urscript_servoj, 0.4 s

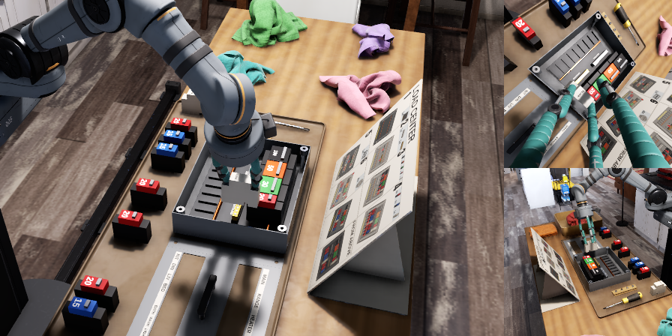R joints -6 26 46 80 6 80 -57, 627 7 1007, -1 47 -88, 0 88 47, 51. Torso joints 826. Base. Camera 836 -934 1837, -15 75 -65, 97 22 3
servoj([-0.1044, 0.4472, 0.8059, 1.3973, 0.0972, 1.3882, -0.9864])
rq_move(154)
set_torso([0.826])
set_base([0.000, 0.000, 0.0000])

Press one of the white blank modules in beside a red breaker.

servoj([-0.0785, 0.3784, 1.0045, 1.1993, 0.1437, 1.3501, -0.9418])
rq_move(231)
